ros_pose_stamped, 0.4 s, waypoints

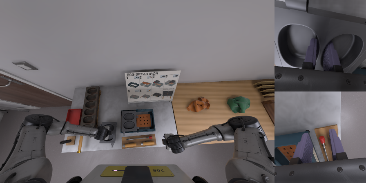R 126 -221 144, 0 0 -100, -100 -5 0, 35. L 175 249 50, 0 0 -100, 100 -1 0, 17. Base. Head 0 69. Camera 216 0 916, 36 0 -93, 0 -100 0
right_pose: {position: {x: 0.1257, y: -0.2205, z: 0.1442}, orientation: {x: -0.724, y: 0.689, z: 0.000, w: 0.002}}
right_gripper: {position: 0.0354}
left_pose: {position: {x: 0.1747, y: 0.2495, z: 0.0495}, orientation: {x: -0.710, y: -0.704, z: 0.001, w: 0.001}}
left_gripper: {position: 0.0167}
base: {forward: 0.0000, left: 0.0000, turn_left: 0.000}
head: {pan: -0.001, tilt: 1.199}

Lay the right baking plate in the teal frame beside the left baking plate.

right_pose: {position: {x: 0.1259, y: -0.2201, z: 0.1441}, orientation: {x: -0.724, y: 0.689, z: 0.000, w: 0.002}}
left_pose: {position: {x: 0.1875, y: 0.2179, z: 0.1315}, orientation: {x: -0.706, y: -0.708, z: 0.000, w: 0.002}}
left_gripper: {position: 0.0000}
base: {forward: 0.0001, left: -0.0001, turn_left: 0.000}
